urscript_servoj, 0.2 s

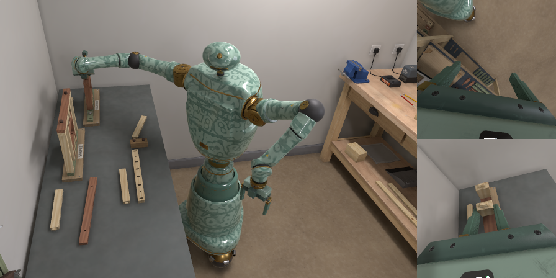R joints 90 84 -77 69 91 -138 -28, 310 -781 1089, -43 -63 -64, -82 57 0, 31. L joints -11 127 -21 129 108 -42 45, 310 422 927, 0 0 -100, 1 100 0, 110. Torso joints 325. Base. Camera 1257 882 2021, -63 -49 -60, -65 76 7
servoj([1.5723, 1.4609, -1.3514, 1.2050, 1.5873, -2.4136, -0.4839]) # right
rq_move(183) # right
servoj([-0.1965, 2.2169, -0.3730, 2.2573, 1.8873, -0.7327, 0.7901]) # left
rq_move(0) # left
set_torso([0.325])
set_base([0.000, 0.000, 0.0000])

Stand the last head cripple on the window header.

servoj([1.5604, 1.4593, -1.3560, 1.2019, 1.5807, -2.3926, -0.4872]) # right
rq_move(255) # right
set_base([0.000, 0.000, -0.0001])
